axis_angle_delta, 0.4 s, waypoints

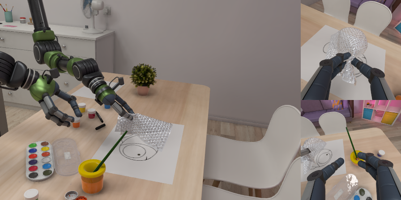R 550 -304 210, 79 -7 -62, -8 -100 0, 32, tips 0 -25 145, 12 24 147, -12 24 147. L 657 -85 128, 70 19 -69, 34 -94 8, 0, tips 0 7 145, 12 -8 148, -12 -10 146. Camera 909 -950 569, -19 91 -38, 97 23 6

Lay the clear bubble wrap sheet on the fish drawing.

right position: 0.0 0.0 0.0; thumb: 0.0 0.0 0.0; index: 0.0 0.0 -0.1; middle: 0.0 0.0 -0.1
left position: 0.2 -3.0 -5.1; rotation: -0.39 0.28 -0.88 3.5; thumb: 0.0 -2.1 -1.1; index: 0.0 2.2 -1.1; middle: 0.0 1.6 -0.7
